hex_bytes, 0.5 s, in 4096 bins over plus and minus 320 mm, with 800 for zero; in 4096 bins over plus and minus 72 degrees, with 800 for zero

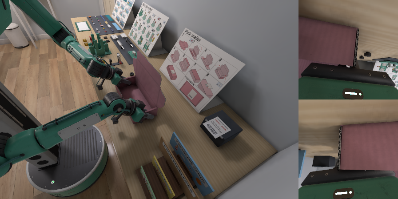R 33 544 398, 70 67 26, -46 14 88, 17. L -95 538 633, 67 66 34, -45 0 89, 9. Base. Camera 569, 4 74 68, 100 -5 0

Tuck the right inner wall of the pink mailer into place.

7DE7FC7D87F182F815CBD7FF7FE805800800800FFF800800800
